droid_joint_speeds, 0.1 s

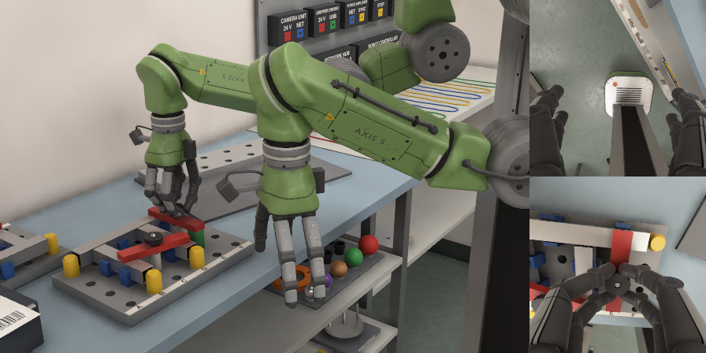R joints 11 -23 79 48 132 132 -103, 473 -270 90, 0 1 -100, -72 -69 0, 3, tips 19 -10 145, 18 9 145, -18 10 145, -18 -10 145. L joints -17 -47 89 75 112 158 -142, 373 109 154, 0 0 -100, 0 -100 0, 126, tips 18 74 147, 18 -74 147, -18 -74 147, -18 74 147. Torso joints 782. Base. Camera 603 868 606, -24 -90 -38, -96 26 -2

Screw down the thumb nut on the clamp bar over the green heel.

[0.01, 0.12, -0.35, 0.37, -0.15, 0.24, 1.92, 1.00, 0.000, 0.000, 0.000, 0.000, 0.000, 0.000, 0.000, 0.000, 0.000, 0.000, 0.014, -0.011, 0.00, 0.00, 0.00, 0.00, 0.00, 0.00, 0.00, 0.00, 0.000, 0.000, 0.000, 0.000, 0.000, 0.000, 0.000, 0.000, 0.000, 0.000, 0.000, 0.000, 0.000, 0.000, 0.000, 0.00]
